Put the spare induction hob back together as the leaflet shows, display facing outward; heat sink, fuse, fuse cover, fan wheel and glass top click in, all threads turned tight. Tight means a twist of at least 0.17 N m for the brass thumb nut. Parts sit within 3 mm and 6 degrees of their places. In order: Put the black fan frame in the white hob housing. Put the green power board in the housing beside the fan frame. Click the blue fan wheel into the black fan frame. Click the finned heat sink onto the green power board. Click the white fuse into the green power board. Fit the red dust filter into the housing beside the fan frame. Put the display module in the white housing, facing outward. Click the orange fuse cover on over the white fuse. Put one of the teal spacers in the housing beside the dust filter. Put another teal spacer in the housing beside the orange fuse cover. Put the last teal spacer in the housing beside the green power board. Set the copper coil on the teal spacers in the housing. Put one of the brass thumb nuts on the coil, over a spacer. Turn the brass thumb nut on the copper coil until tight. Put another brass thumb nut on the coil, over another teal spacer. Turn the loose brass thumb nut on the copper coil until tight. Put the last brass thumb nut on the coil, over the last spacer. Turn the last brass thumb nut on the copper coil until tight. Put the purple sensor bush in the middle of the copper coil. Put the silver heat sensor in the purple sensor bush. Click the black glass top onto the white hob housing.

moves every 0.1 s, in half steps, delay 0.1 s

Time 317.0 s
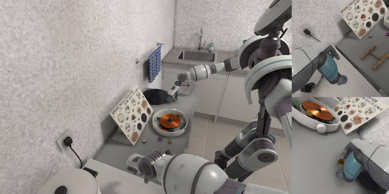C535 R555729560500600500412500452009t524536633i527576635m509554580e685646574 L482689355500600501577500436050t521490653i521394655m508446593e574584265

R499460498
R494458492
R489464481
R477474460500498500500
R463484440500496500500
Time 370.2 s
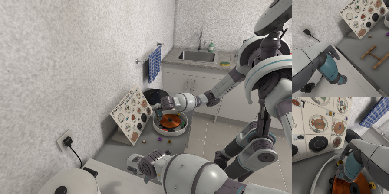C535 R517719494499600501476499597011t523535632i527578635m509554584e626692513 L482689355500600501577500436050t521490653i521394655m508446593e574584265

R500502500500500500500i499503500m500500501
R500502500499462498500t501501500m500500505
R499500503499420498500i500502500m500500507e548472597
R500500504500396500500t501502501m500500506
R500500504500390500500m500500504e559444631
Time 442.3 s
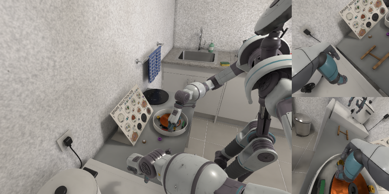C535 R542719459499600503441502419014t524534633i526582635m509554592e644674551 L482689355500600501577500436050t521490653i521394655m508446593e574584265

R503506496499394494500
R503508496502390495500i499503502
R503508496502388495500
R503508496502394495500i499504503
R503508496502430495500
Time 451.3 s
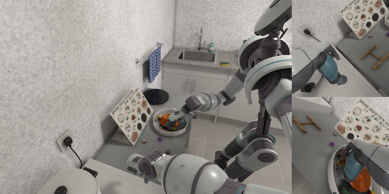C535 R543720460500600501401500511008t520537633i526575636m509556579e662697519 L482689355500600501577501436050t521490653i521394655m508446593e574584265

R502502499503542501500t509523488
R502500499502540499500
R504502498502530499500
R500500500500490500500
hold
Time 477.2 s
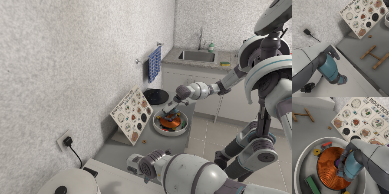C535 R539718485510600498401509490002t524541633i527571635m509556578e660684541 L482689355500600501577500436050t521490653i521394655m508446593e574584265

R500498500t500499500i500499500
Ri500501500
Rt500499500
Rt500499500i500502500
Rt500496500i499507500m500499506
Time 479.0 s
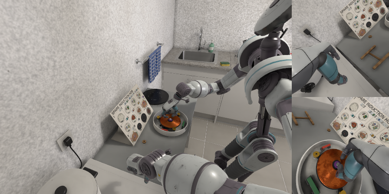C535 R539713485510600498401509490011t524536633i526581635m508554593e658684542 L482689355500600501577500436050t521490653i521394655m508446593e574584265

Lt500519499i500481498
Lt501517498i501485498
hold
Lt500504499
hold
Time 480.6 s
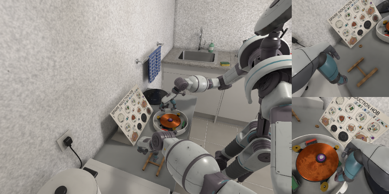C535 R537712504509599493400508497026t524526633i525591635m508554593e664678550 L493693384501600502578500437052t522491653i522392655m508446593e567607270

R497502579496508502500 L521520611t502490483i502509485
R495502580495510503500 L522520613503498501500t501495489i503508486e464608570
R497504579495510503500 L519520612503498501500t501496493i502504492
R498504580495510503500 L521520611502498499500t501496497i500499501
R497504579495508503500 L521518611500498500500t500494497i499501502m500500499
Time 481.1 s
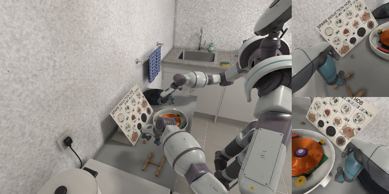C535 R536712526506599487400507505026t524526633i525591635m508554593e670672556 L499698416501600503580501439029t524476634i525408636m508446593e558636286

R497504579495508503500 L521518611500496500500t500501499i500501498m500500501
R497506579495510503500 L520516614t499503502i500500499
R498504580495510503500 L522516613503498501500t500497500i501505497m500500498e475572602
R497504579495510503500 L521514611503498501500t500501500i500500499m500500499e476562604
R495502580495510503500 L521512611t500498498i500502498e481558606
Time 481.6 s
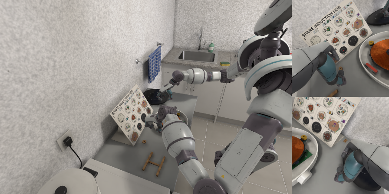C535 R535713546503598481401505512026t524526633i525591635m508554593e674667560 L505703445502600504581501441025t524473634i525410635m508446592e551659312

R497504579495510503500 L521512611500498500500t500501500i500499500m500500501e486554611
R498504580495510504500 L522512613500496500500m500500501e488548612
R497506579495510504500 L522510613e490542611
R497504579495510503500 L524510612503498501500e494536609
R497502579495510503500 L521508611503498501500e496530610
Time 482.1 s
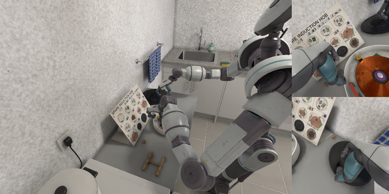C535 R534714567499597476402504521026t524526633i525591635m508554593e675664563 L510705474502600505582501443026t524474633i525410635m508446593e547672340

R497502579495512504500 L519510612503496501500e499524611
R497502579495512504500 L518508613
R497502579495512504500 L516508614503498501500
R497504579495510504500 L513510613502498499500
R497506579495510504500 L507510614503496501500e505502610
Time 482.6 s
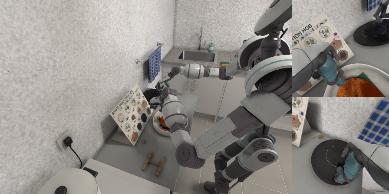C535 R533715586493596471405502530026t524526633i525591635m508554593e672662565 L515708503503600506584501445026t524474633i525410635m508446593e547678369

R497504579495512504500 L498510614503496501500e504494608
R499506578495512504500 L488516612503496501500e505488606
R501506577495510504500 L478520609503496501500e508484602
R502506574495510504500 L462524602504494500500e506478597
R503510567497510504500 L447528593504494500500
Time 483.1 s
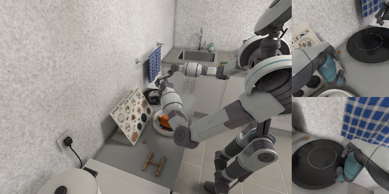C535 R533716607487593467408500538026t524526633i525591635m508554593e667661566 L513711533503600507585501448026t524474633i525410635m508446593e548676398

R502510556497510504500 L435530574504494500500
R502508546499508503500 L436530557505496502500
R502504532499506503500 L446522536e484468536
R500502520 L464516521504498503500e474466519
R502500508 L480504509e478476506
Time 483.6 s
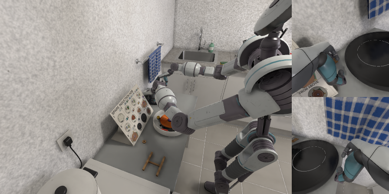C535 R533718619482592465410499544026t524526633i525591635m508554593e662660566 L499718549503600509587502451026t524474633i525410635m508446593e548668417

L494504501
hold
R500500500
hold
hold
hold
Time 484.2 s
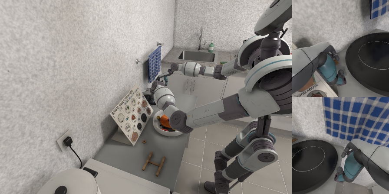C535 R533718619482592466410499544026t524526633i525591635m508554593e662660566 L497719550502599510588503452026t524474633i525410635m508446593e545665418

hold
R499514498500502500500 L502518504
R498530496 L505534506e499496507
R499540494 L507544506e491490504
R498536496501500502500 L500536504e492490502
R499532498 L499532503e497494504
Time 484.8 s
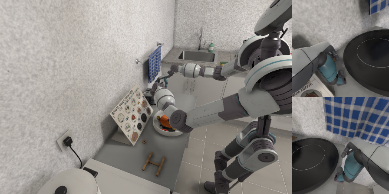C535 R533723619482592466411499545026t524526633i525591635m508554593e661662565 L498725550502600509588503452026t524474633i525410635m508446593e545664418

R500530496 L504530503501500497500e498494505
R498524496 L502520504e495492504
R498518496 L502514504e493490503
L501510502
hold
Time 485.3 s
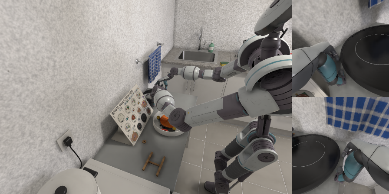C535 R532730618481592466411498545026t524526633i525591635m508554593e659665562 L498731551503599510588502452026t524474633i525410635m508446593e544662420

hold
hold
R499502498 L504502503e496494502
R497502493 L503502507e492488506
R493502490 L504500509e492484511
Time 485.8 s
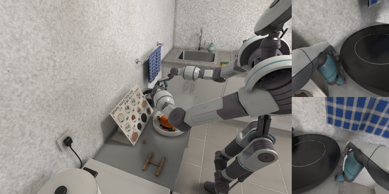C535 R532730618481592466411498545026t524526633i525591635m508554593e659665562 L499732551503599510588502452026t524474633i525410635m508446593e544662420

R495502489 L505500511e492484511
R493500490 L507500510e492484511
R495500489 L507500510e492484511
R492500488t503499501 L507500510e492484511
R492500488t504499501 L508500512t502501500e493486510
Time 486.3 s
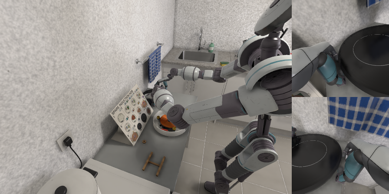C535 R532730616481592466411498545026t521526633i524591636m508554593e659665562 L499732553503599510588502452026t523474633i525409635m508446593e541658422

Rt505499501i500499499 Le498490510
Rt506499501
Rt504501501
Rt504503500i501497499m500500497 Lt503500500
Rm500499496
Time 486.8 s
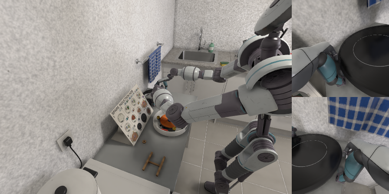C535 R532730616481592466411499545026t521527633i524592635m508554592e659665562 L499732553503599510588502453027t523474633i525409635m508446593e540656422

R490496489t504502500m500500496 L510496511t504500500e497492508
R491494491t503501500i500498499m500500496 L510492511e493484508
R491488491i500499499 L510486511e488480508
R493480490t504500500 L510478511e488478508
R495472489t504499501m500500501 L511470510t504501500e489480505
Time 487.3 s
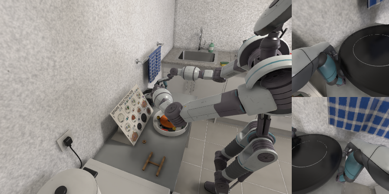C535 R531730616481592466411499546025t520527632i524592635m508554586e660665562 L499731553503599510588502453027t523474633i525409635m508446593e538654422

R498466486 L514462507500502500500e489484501
R504464476t504500501 L522460496t505500500i500501500e487490486
R513464463 L534460484e483498473
R528460447498498501500 L546458467500500500500e480502457
R537458432498496501500 L558454453e478504444
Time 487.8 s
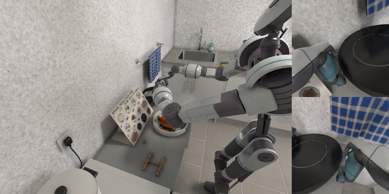C535 R534721613481592467411499546025t519527633i524592635m508554587e665663564 L502723550502599510588503453027t524474634i525409635m508446593e534651417

R540460421 L561456443499500498500e480506439
R536464417499496503500 L559460437499500498500e482506438
R532470412498496501500m500500501 L553468433499498498500t505500499e484506437
R526474409498496501500 L549472431e490510436
R521478404498496501500 L543474427e498518435
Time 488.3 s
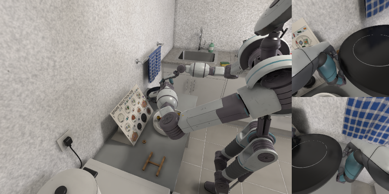C535 R545712595482592466410498544025t519527633i524592635m508554588e685660565 L514714532502599511589504455027t524474633i525409635m508446593e528653399

R518482401498496501500 L538478425496500497500
R512484399498496501500 L534482422i500502499
R510488398498496501500 L529486420497500499500
R504494396498496501500 L526492419499500498500e497500427
R504498396498494501500 L524496420499498498500t506500499e497496427
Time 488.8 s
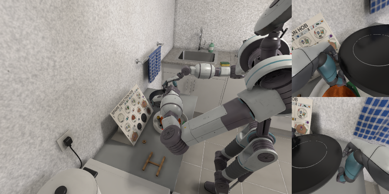C535 R550709574483592466409499542025t519528632i524592635m508554588e696659562 L520711509501599511590503456027t524475633i525409635m508446593e528657378

R502498395 L520496420
R499500394 L520498420
R499502394500496500500 L519500418497500499500
R499502394m500500499 L517500419e505488427
R496504393499496503500 L515500420t505499500e506484424
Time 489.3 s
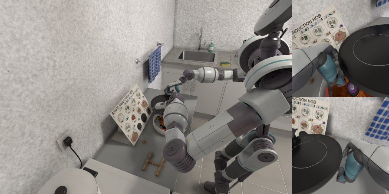C535 R551710551484592465409499540025t518528632i524592635m508554588e699664556 L523711486501599511591503458027t524475633i525409635m508446593e529657355

R495504394499496503500 L514502421499500498500e511484424
R493504395 L514502421e514484425
R492502398500496500500 L509500425499500498500e513480430
R490502408 L507500435e513480439
R487500420 L502498448497500499500e512480450
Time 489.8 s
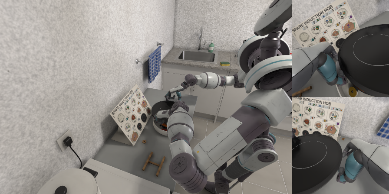C535 R551711531484592465408499539025t518528632i524592635m508554587e699673548 L524713465501599511591503460027t524474634i525409635m508446593e532652333

R485500434499496503500 L500498462t506499499i501502500e507482464
R484504448 L500500476
R489508463i500498500m500500499 L505506491499502498500
R493510475500498500500 L506506504
hold
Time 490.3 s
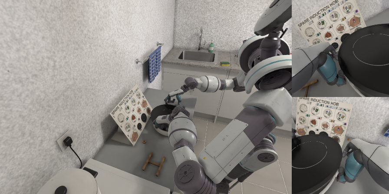C535 R548713519484592465408499538025t518528632i524592635m508554587e696679542 L522715453501599510592503461027t524474634i525409635m508446593e536648321

L509498514i501503500
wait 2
Rm500500501
Rt506499501m500500502 Lt505499498
R495498485i500499500 Li501503499
hold
Rt506501501i501497499
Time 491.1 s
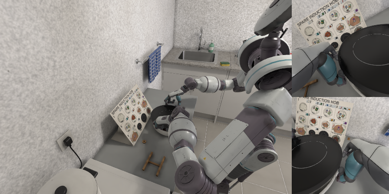C535 R548714519485592465408499538025t518528632i524592636m508554588e695679541 L522716453502599510592503461026t524474633i525409635m508446593e536648321

Rt506502500i501496498m500500497
Rm500500496
Ri501496499 Lt505499499
Rm501500496
Rt506501501m500501497
Rt506500501i501497499m500501499
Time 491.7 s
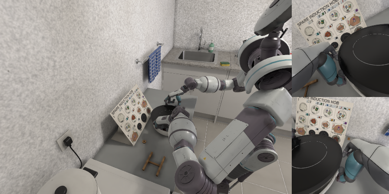C535 R548714519485592465408499538024t518528632i524592635m508554584e695679541 L522716453502599510592503461026t524474633i525409635m508446593e536648321

R500498482 L512494512499502498500
R504500480498498501500i500498500m500500502 L515494508
R506500480497498499500m500499503 L519494507496502497500
R506500480497498499500 L519494509496502497500t505499500
R506500480497498499500t505499501m500500502 L518494509496502497500
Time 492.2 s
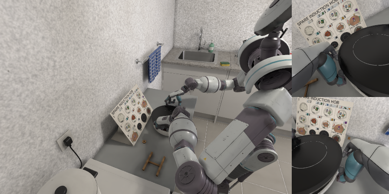C535 R549714518485592464408500538025t519528632i524592635m509555583e696679541 L523716452502599510592502461026t524474633i525409635m508446593e536648321

R505500478497498499500t506499501i500499499m500500502 L517494508496502497500
R507500477m500500503 L517494508496502497500
R508500479499498498500 L518496509498502496500
R508500479m500500502 L519496509
L516496510
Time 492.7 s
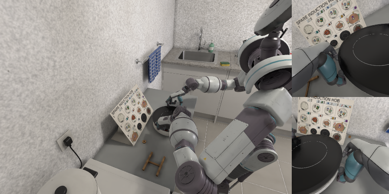C535 R552715517487592462407503538024t518528632i524592635m508554588e698678541 L526716451505600508592499461027t524474634i525409635m508446593e536648321

R500500482t506500501i501498500m500500499 L512496512
R497502484m500500498 L509498514
R497504484 L509500514t505499499
R497506484 L509502514
R497506484t506499501m500500499 L509502514
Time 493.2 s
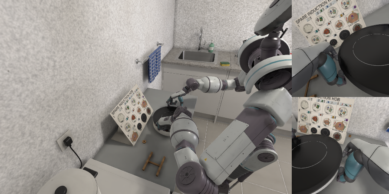C535 R553716516488592462407503538024t518528632i524592635m508554587e699678541 L527716450505600508592498461027t524474634i525409635m508446593e537648320

R497504484i500498500 L509502514
R495502485 L508500512
R494502483m500500501 L506500513
R494500483i500499500 Lt505500498
R493498486m500500502 L505496515
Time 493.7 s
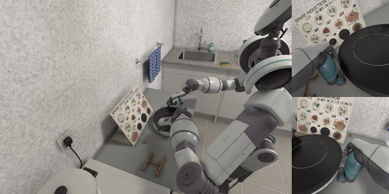C535 R553717516488592462407503538024t518528632i524592635m509554586e699679541 L527718450505600508592498461027t524474633i525409635m508446593e537649320

Rm500500502
R495498485m500500502 L507496514i501503499
R497500484t506501501i501497499m500501500 Lt505499499
R497500484500498504500i501496499m500500497 L510498513501502502500
R497500484m500500496 L510498513t505499500
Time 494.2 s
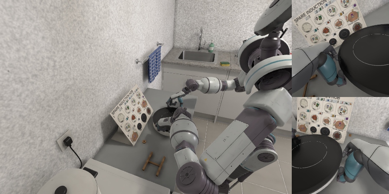C535 R553718517488592462408503538024t519528632i524592635m508554589e699679540 L526719451505600508592498461027t524475633i525410635m508446593e537649320

R499502483502498504500t506500501i501497499m500500496 L510498513501502502500
R497502484502498504500i501498499 L509498514501502502500e493502512
Rt506499501m501500500 Li501503500
R497500484i500499500m500500502 L509498514t506499499
R497500484m500500503
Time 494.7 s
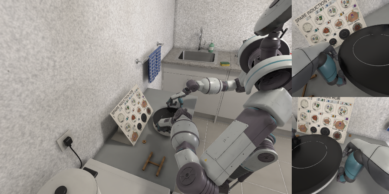C535 R553719517486592462407501538025t519528632i524592635m509555584e700679540 L527720451503600509592500461027t524474633i525409635m508446593e537649320

Rm500500503
hold
Rm500500502 L509496514498502501500
hold
Rm500500502
